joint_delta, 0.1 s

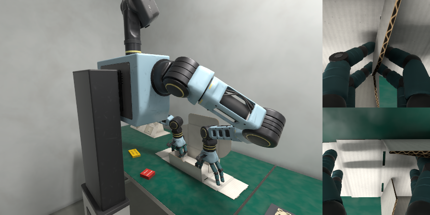R joints 46 46 -89 108 50 -72 -20, 350 -158 856, 1 0 -100, 2 100 0, 112, tips 19 -66 131, 19 66 131, -19 66 131, -19 -66 131. L joints 43 30 -83 96 40 -74 -19, 399 80 849, 14 -1 -99, -1 100 -1, 0, tips 18 5 129, 19 -7 131, -19 -7 131, -19 5 129. Torso joints 844. Base. Camera -298 -567 1337, 64 75 -19, 76 -65 -2

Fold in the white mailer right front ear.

R563561533572582443471500i500502499m500501499r500499500 L496488497464508513485500t501479487i500533476m500536473r500467477 T499 B500500500
